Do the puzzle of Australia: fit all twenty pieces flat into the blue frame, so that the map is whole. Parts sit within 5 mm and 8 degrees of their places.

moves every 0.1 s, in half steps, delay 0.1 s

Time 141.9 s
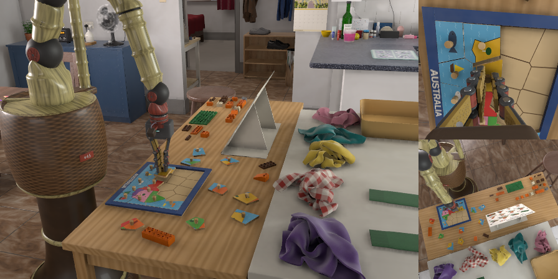C523 R452668588500600500598501481009e416502601

R497512500
R496510501
R497508502
R497504502
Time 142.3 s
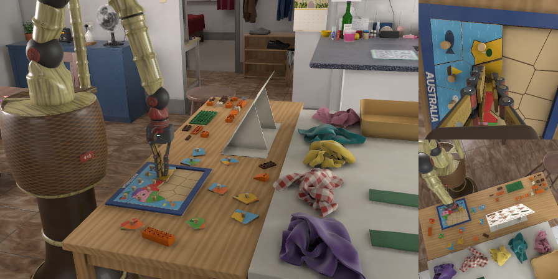C523 R451671588499600500598501481009e417504601

R496502501
R496502501
hold
hold
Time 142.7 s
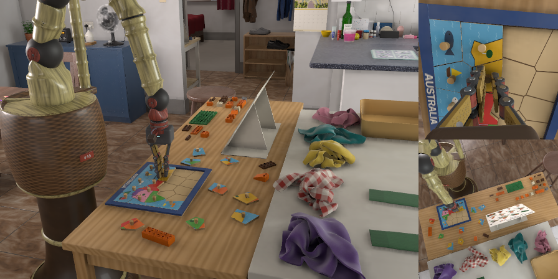C523 R451672588500600500598500481009e418505601

R496498501
R496496501
hold
hold
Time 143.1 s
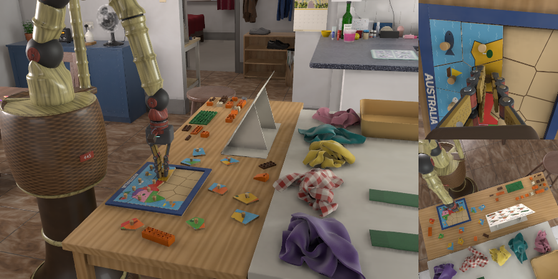C523 R451672588500600500598500481009e418505601

R497498500
hold
hold
R497498500500500500516
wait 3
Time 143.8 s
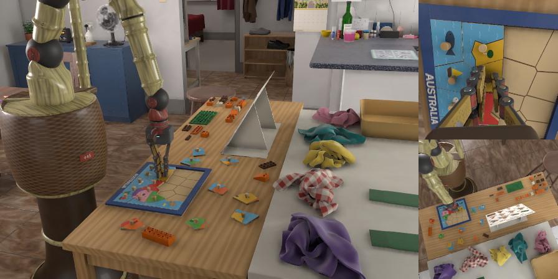C523 R451672588500600500598500481009e418505601

hold
hold
hold
hold
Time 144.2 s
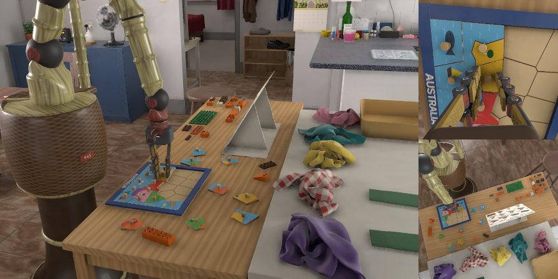C523 R451672588500600500598500481025e418505601

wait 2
R497476500
R499454498
R508432490499502498500
R516430481500504500500
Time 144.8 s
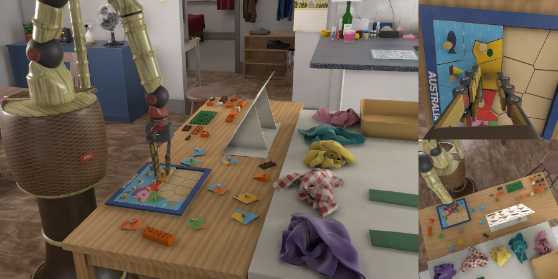C523 R451668588500600500598500481025e415502602

R535446463500506500500
R554470445501510502500
R575488423501512502500
R591494407500514500500
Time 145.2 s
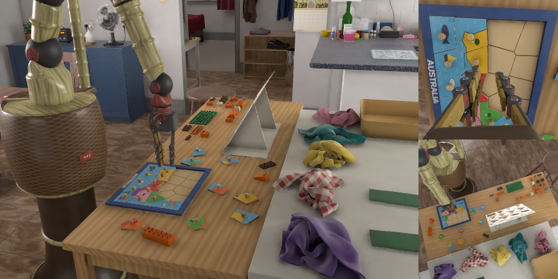C523 R458658581500600500597500477025e413497600

R598498399499514498500
R600496398499514498500
R601496397499512498500
R601496397499514498500
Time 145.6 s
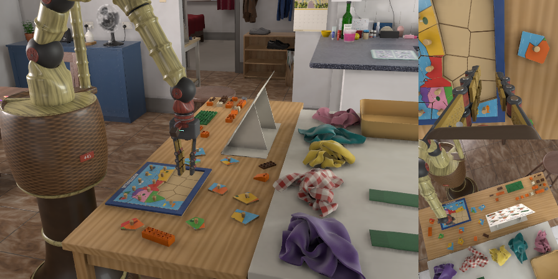C523 R478658562499600501595501468025e421506590

R600498395499514498500
R600500395498514497500
R595506402498512497500
R589514408498512497500
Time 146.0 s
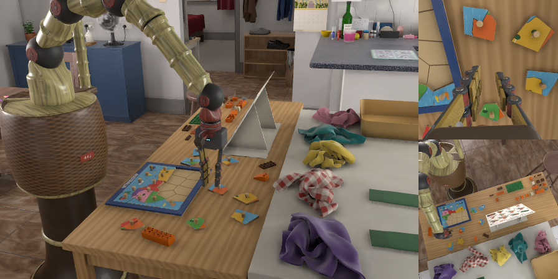C523 R499658540499600501591501459025e430521580

R578518420499512498500
R568522433497512500500
R547518452496510498500
R528512470
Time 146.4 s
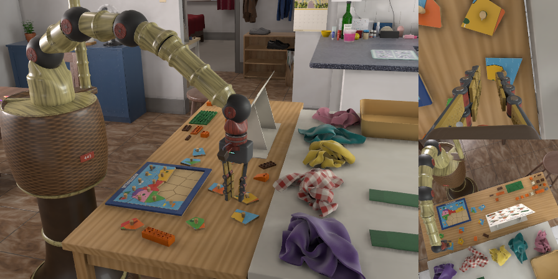C523 R516662523498600501587502451025e438543572

R511504485498502497500
hold
hold
hold
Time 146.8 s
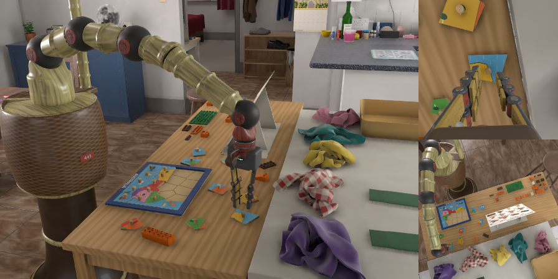C523 R521664519499600500586501449025e439551570

hold
R497514502
R496530501
R496542501
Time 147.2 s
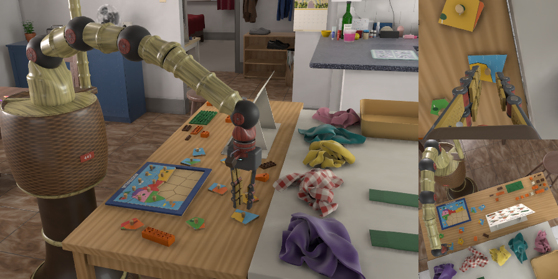C523 R521665519500600500586500449025e439552570

R497534500500500497475
R496522501
R494508502
hold
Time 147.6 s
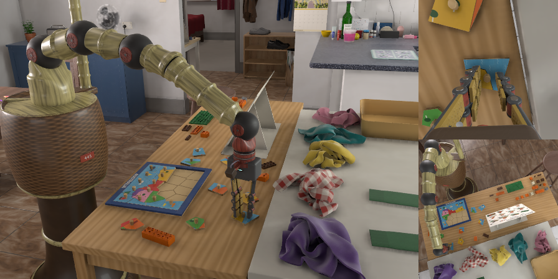C523 R521673519500600500586500449025e440557569

hold
hold
hold
hold
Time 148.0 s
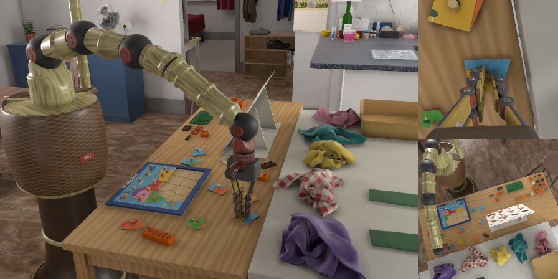C523 R521673519500600500586500449010e440558569

hold
R494496502
hold
hold
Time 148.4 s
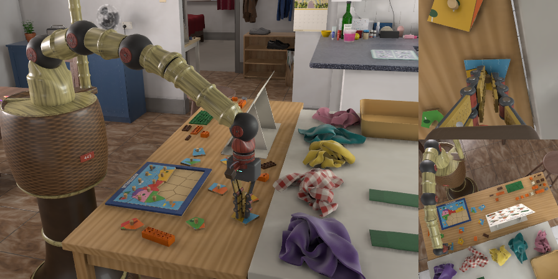C523 R521673519500600500586500449009e440557569

hold
hold
R496472501
R495448503
R491420509
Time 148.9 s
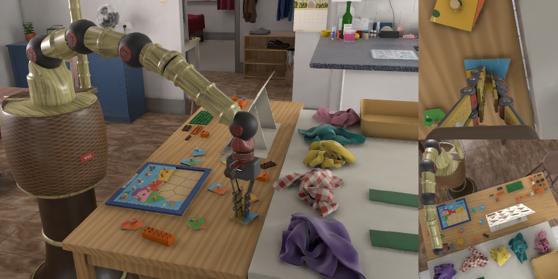C523 R521671519501600500586500449009e439556570

R482418523501498502500
R468436542501496502500
R456464563501492502500
R441486586501490502500
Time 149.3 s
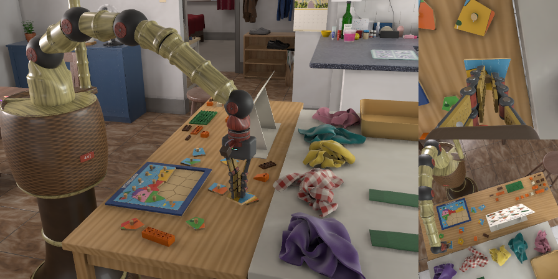C523 R517657525501600500587499451009e437540572

R432492602501490502500
R425494612501492502500
R421496614501490502500
R420496615501490502500
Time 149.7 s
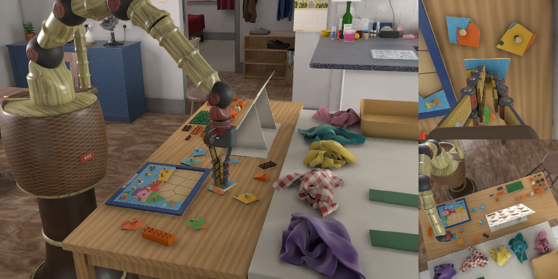C523 R503657546501600499590499457009e431521582

R420498615501490502500
R420498615501490502500
R422500616501490502500
R423510613503490500500
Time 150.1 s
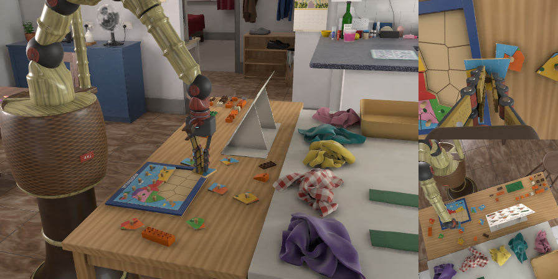C523 R487657570501600499593499463009e425508594

R425520609503490500500
R434528593501492502500
R448528576501492502500
R465524551
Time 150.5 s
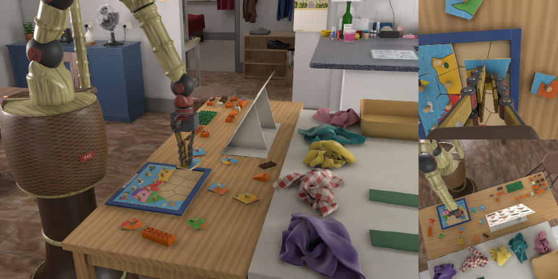C523 R473662590501600499595499469009e421503605

R477516531503496500500
R488506514
hold
hold
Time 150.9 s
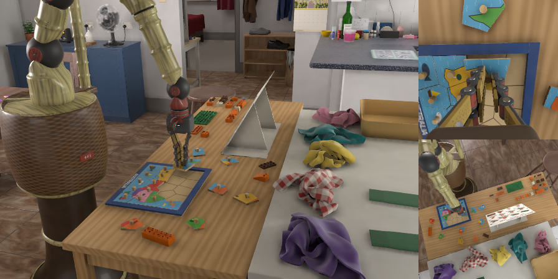C523 R469665596500600500596500472009e421504608

hold
hold
hold
R499498498
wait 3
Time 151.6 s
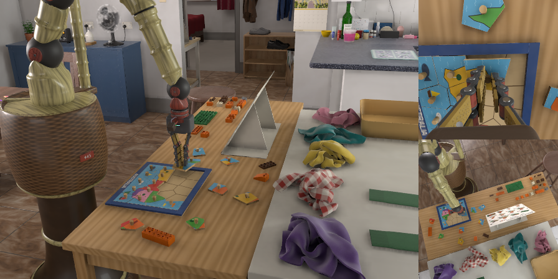C523 R470665596500600500596500472009e422504608

R498512501
R498528501
R498532501
R500524500
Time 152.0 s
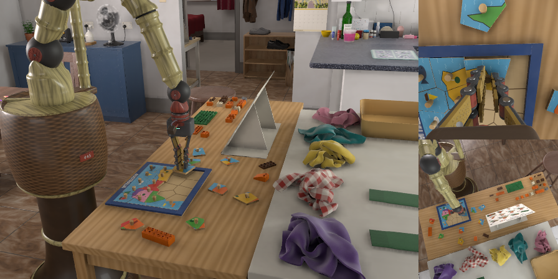C523 R469670596499600500596501472009e423506608

R497512502
R493506505
R493500505
R494502502
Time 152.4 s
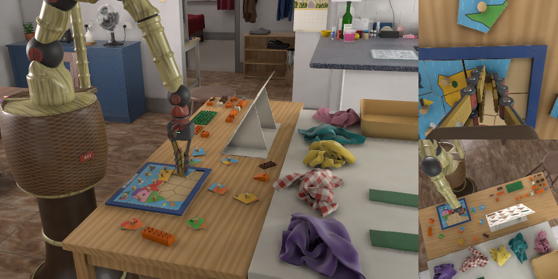C523 R470672597500600500596500472009e425509608

hold
hold
R496498501
R496496501
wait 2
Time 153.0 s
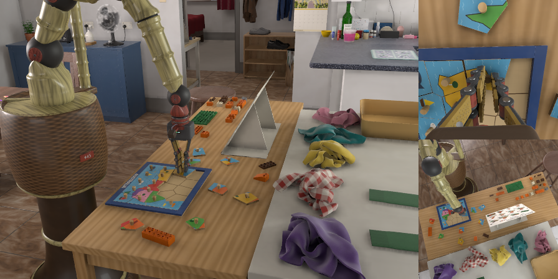C523 R470672597500600500596500472009e425509608

R496498501
hold
hold
R497498500500500500516
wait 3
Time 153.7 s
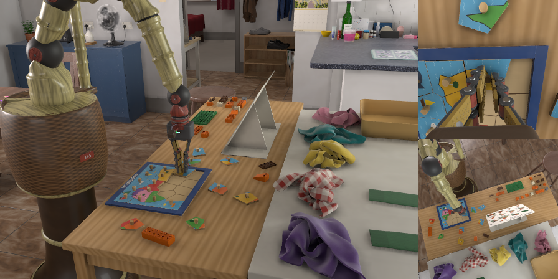C523 R469672597500600500596500472009e425509608

hold
hold
hold
hold
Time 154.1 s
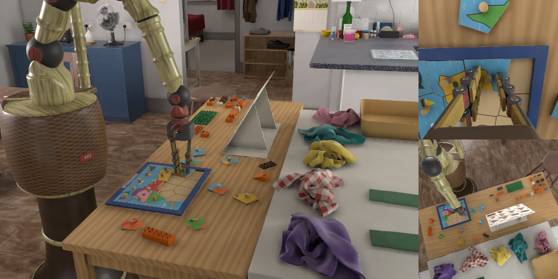C523 R469672597500600500596500472025e425509608

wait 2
R497478500
R497460502500502500500
R501440512500510500500
R504438524500522500500
R512450548500546500500
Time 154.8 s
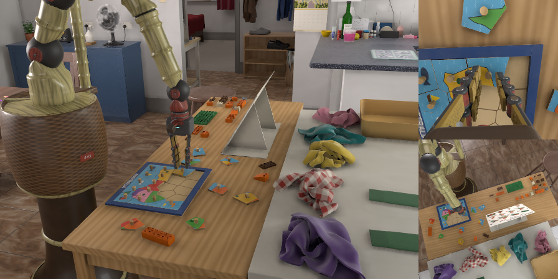C523 R469666598500600500595500469025e422504609

R516474572500566500500
R524490600500582500500
R530498619500588500500
R531504627502592499500
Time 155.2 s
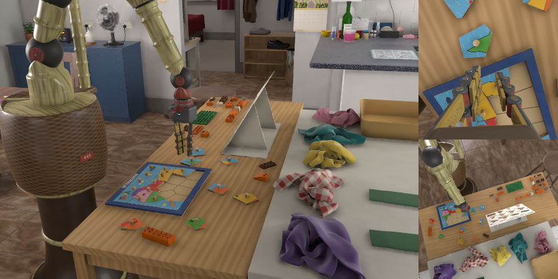C523 R473660611500600499574499433025e421500619

R530508626502592499500
R524512610502588499500
R522514590502578499500
R513512560504558499500
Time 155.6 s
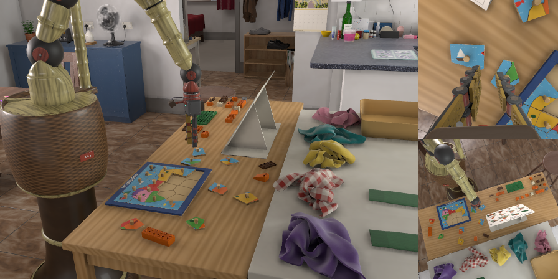C523 R480662636500600498520498402025e424503633

R508508536503538498500
R502502516502520499500
R499498506502506499500
hold
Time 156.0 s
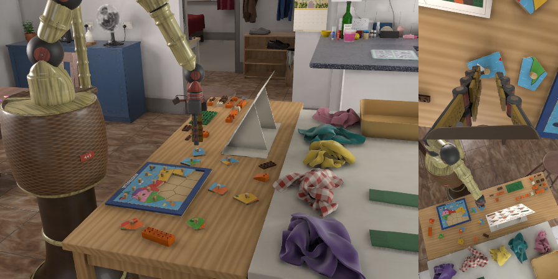C523 R482664646500600499489499401025e426506639

hold
R497514500
R500532500
R497542500
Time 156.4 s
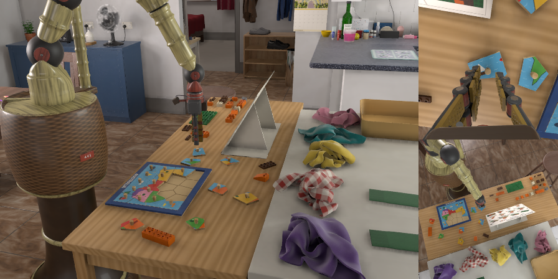C523 R482665646500600500489500401025e427507638

R497536500500500500475
R497522500
R497508500
hold
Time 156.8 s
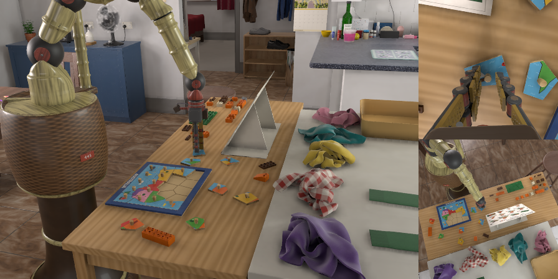C523 R482673646499600500489500401025e430513639

hold
hold
hold
R498478501
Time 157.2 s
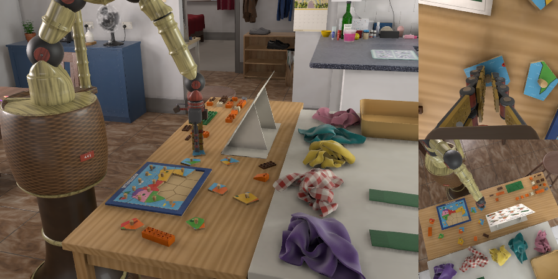C523 R482673646500600500489500401010e430513639

R499454498
R499430488500504500500
R495426472500510500500
R495444445500516500500
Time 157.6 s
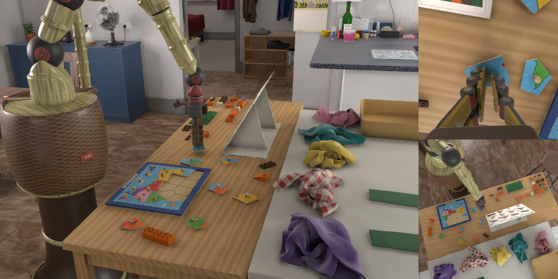C523 R482666645500600500488500401009e427507638

R497468419500524500500
R497490387501530502500
R497498367498532501500
R496508356498532501500
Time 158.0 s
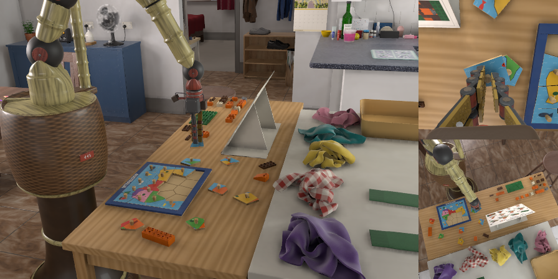C523 R482658629500600501473501404009e424502628

R494514360497532500500
R493520375497530500500
R496520400497528500500
R496518432497520500500
